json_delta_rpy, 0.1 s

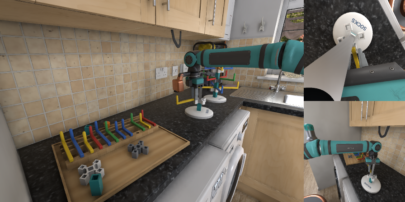R 746 102 110, -1 -10 -99, -99 12 0, 22. Base. Camera 132 698 363, 85 -43 -31, -46 -89 -2

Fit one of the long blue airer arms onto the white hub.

{"arm": {"position": {"x": -1.2, "y": 2.4, "z": 11.3}, "rotation": {"roll": 0.0, "pitch": 0.0, "yaw": -0.5}}}
